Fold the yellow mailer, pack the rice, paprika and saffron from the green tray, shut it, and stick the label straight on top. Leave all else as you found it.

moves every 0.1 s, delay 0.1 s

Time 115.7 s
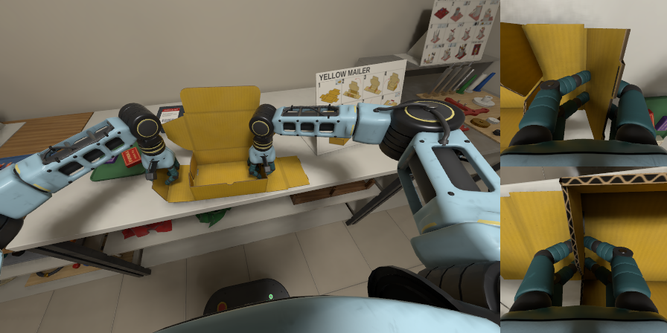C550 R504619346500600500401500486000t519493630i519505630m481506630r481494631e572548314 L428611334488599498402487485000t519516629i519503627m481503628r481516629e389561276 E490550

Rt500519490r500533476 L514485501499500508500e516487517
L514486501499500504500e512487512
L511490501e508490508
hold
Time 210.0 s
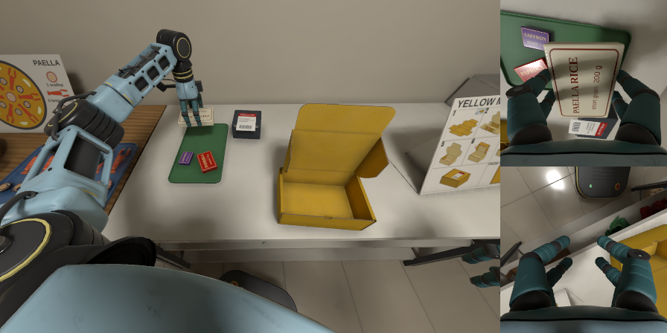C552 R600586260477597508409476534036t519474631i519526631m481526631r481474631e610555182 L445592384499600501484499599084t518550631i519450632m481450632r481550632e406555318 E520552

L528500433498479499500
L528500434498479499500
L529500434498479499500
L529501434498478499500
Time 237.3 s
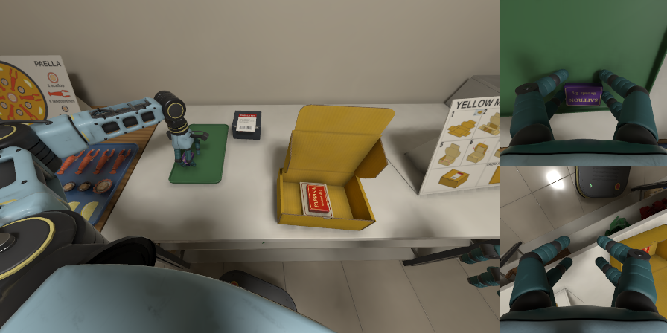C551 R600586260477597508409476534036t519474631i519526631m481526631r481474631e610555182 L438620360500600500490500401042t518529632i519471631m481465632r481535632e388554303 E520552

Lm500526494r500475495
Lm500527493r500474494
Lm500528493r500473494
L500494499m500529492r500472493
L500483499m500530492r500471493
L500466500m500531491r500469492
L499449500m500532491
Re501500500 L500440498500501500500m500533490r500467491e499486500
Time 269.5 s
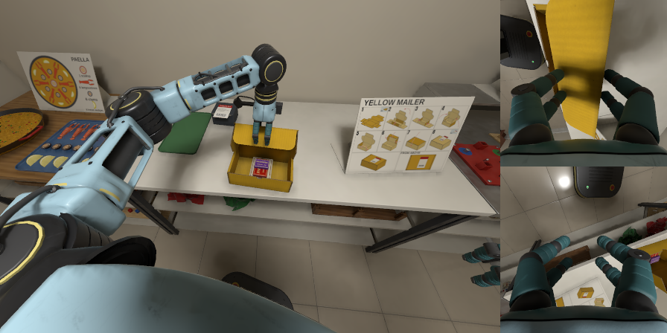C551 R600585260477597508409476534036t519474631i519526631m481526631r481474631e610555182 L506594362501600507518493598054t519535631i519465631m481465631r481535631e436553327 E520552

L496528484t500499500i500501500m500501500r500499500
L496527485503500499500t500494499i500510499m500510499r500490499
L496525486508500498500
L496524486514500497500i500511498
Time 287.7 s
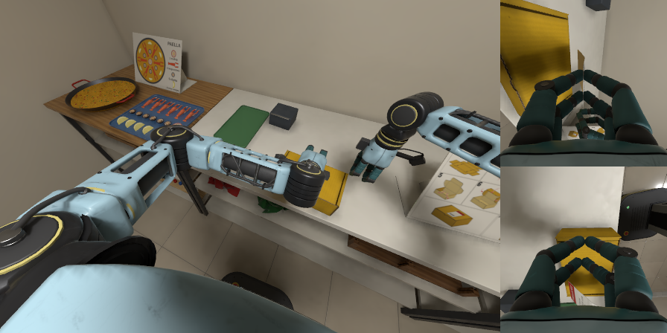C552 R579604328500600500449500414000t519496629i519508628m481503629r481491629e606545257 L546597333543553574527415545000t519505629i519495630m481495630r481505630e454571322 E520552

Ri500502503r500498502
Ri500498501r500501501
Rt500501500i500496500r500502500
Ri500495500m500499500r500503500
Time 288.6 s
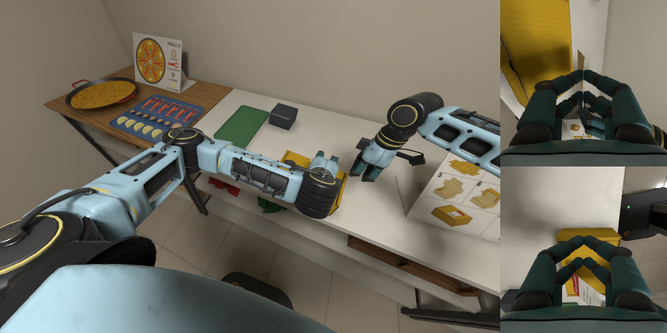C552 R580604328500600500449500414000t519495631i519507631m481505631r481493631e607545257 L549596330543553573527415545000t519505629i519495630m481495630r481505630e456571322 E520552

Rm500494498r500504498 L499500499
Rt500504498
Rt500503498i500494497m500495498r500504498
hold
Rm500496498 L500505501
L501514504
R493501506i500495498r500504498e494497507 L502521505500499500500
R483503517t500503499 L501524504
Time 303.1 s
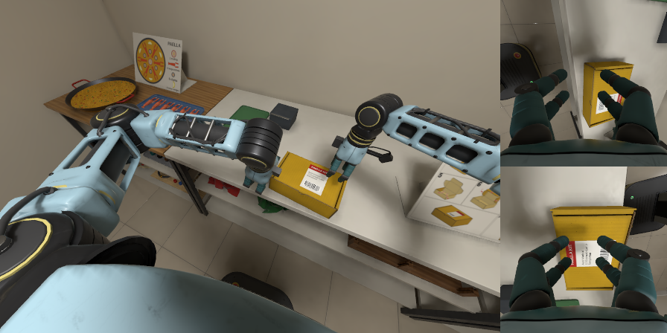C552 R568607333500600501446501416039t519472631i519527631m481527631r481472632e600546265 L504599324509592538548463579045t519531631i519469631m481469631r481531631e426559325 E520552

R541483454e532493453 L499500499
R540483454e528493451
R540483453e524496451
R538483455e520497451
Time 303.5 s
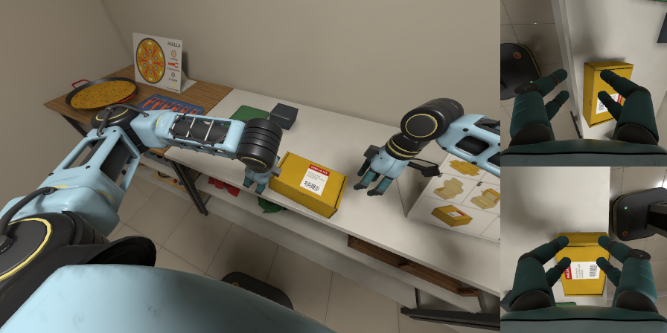C552 R582602317500600501446501416040t519472631i519528631m481528631r481472631e611543249 L503599324509592537548463579045t519531631i519469631m481469631r481531631e426559325 E520552

R527488468
hold
R504498494
hold
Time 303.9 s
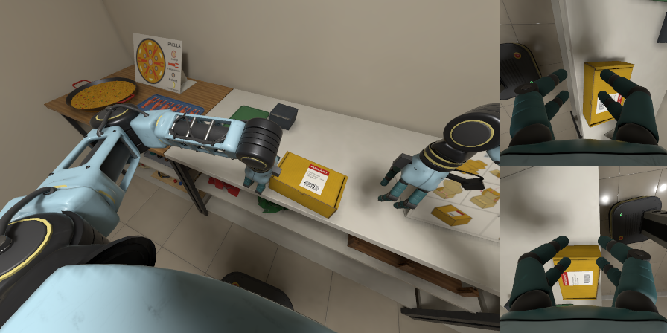C551 R590598308500600501446501416040t519472631i519528631m481528631r481472631e616543236 L503599324509592538548463579045t519531631i519469631m481469631r481531631e426559326 E520552

hold
hold
hold
hold
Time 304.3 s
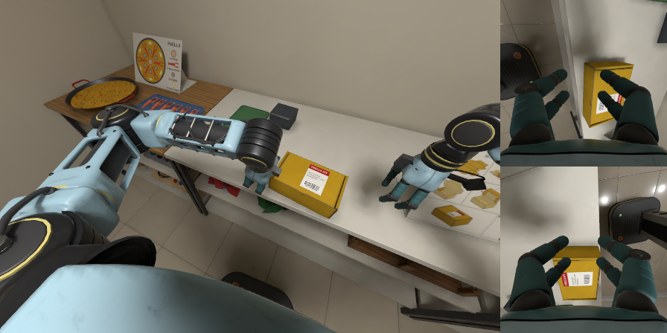C552 R590598308500600500446500416040t519472631i519528631m481528631r481472631e617543235 L503599324509592538548463579045t519531631i519469631m481469631r481531631e426559325 E520552

hold
hold
hold
hold
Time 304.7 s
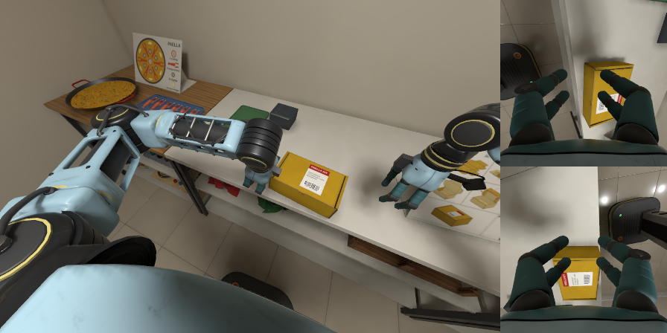C552 R590598308500600500446500416040t519472631i519528631m481528631r481472631e617543235 L504599324509592538548463579045t519531631i519469631m481469631r481531631e426559325 E520552

hold
hold
hold
hold
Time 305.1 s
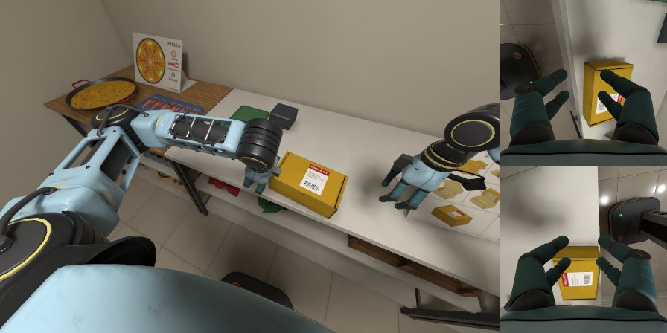C552 R590598308500600500446500416040t519472631i519528631m481528631r481472631e617543235 L503599324509592538548463579045t519531631i519469631m481469631r481531631e426559325 E520552

done
